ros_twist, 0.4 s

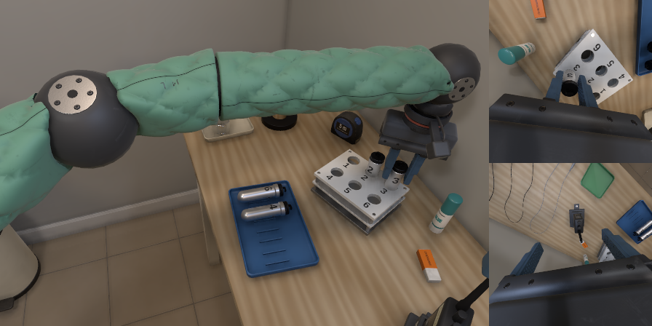R 606 -464 302, 0 0 -100, 0 100 0, 110. L 898 -329 103, -4 2 -100, -10 99 2, 28. Camera 366 -277 585, 63 32 -71, 45 -89 0

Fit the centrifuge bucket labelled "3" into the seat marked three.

right_twist: {linear: {x: 0.000, y: 0.000, z: 0.000}, angular: {x: 0.00, y: 0.00, z: 0.00}}
right_gripper: {position: 0.110}
left_twist: {linear: {x: -0.001, y: 0.002, z: -0.026}, angular: {x: 0.00, y: 0.00, z: 0.00}}
left_gripper: {position: 0.000}
